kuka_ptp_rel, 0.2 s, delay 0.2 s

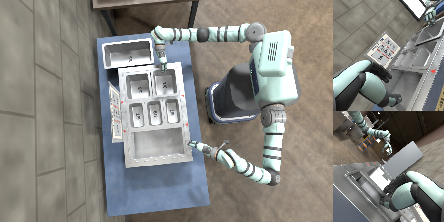R joints 71 30 -3 59 132 -113 -30, 639 -125 174, 3 51 -86, -2 86 51, 4, tips 13 30 104, 19 46 106, 3 46 106. L joints 20 85 20 118 104 -65 29, 522 334 262, 34 -16 -93, -84 39 -38, 38, tips 13 -14 104, 18 -64 105, 3 -64 105. Torso joints 147. Base. Camera 665 294 1349, -1 -14 -99, -99 11 0

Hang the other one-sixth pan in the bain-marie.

R: PTP_REL {A1 -0.03, A2 0.19, A3 0.00, A4 0.27, A5 0.21, A6 -0.10, A7 0.30}
R: GRIP(25.2)
R: SET_thumb({thumb_x -0.2, thumb_y -11.1, thumb_z 0.4})
R: SET_index({index_x -0.6, index_y 11.3, index_z -0.2})
R: SET_middle({middle_x 0.4, middle_y 10.0, middle_z -0.1})
L: PTP_REL {A1 -0.02, A2 -0.03, A3 0.02, A4 -0.04, A5 0.02, A6 -0.01, A7 -0.06}
L: GRIP(37.8)
